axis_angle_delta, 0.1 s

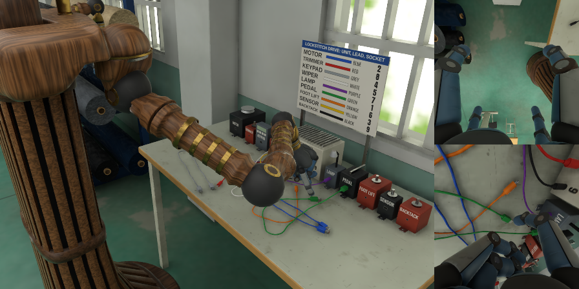R 655 -471 866, 29 -29 -91, 65 -64 41, 0, tips 0 33 124, 35 0 178, -1 -29 69, -34 0 179. L 399 650 1162, 0 0 -100, 67 -74 0, 195, tips 0 110 179, 110 0 179, 0 -110 179, -110 0 179. Base. Camera -351 -1149 1640, 57 69 -45, 77 -64 -2

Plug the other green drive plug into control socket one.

right position: 0.0 0.0 -0.4; rotation: -0.35 -0.60 0.72 0.4; thumb: 0.0 0.1 -0.2; index: 0.0 0.0 0.0; middle: 0.1 0.3 -0.9; ring: 0.0 0.0 0.0
left position: 0.0 0.0 0.0
base: 0.0 0.0 0.0
